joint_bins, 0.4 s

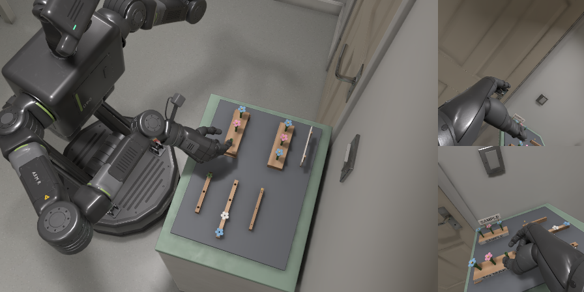R joints 111 28 -93 123 -136 68 -36, 485 66 105, 22 73 -65, 95 -30 -2, 14, tips 15 27 124, 15 67 125, 6 44 74, -10 41 66, -21 39 60. L joints 18 48 79 138 93 -89 84, 285 396 291, 69 -72 -9, -72 -67 -21, 96, tips 15 12 123, 21 -106 124, 4 -106 125, -13 -107 122, -28 -104 102. Torso joints 199. Base. Camera 745 -391 1240, -21 35 -92, 85 53 1

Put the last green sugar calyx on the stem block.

122 171 119 154 114 127 117 37 128 128 128 128 128 128 128 128 128 128 128 128 128 128 128 128 128 128 128 128 128 128 255 128 128 128 128 128 128 128 128 128 128 128 128 128 128 128 128 128 128 128
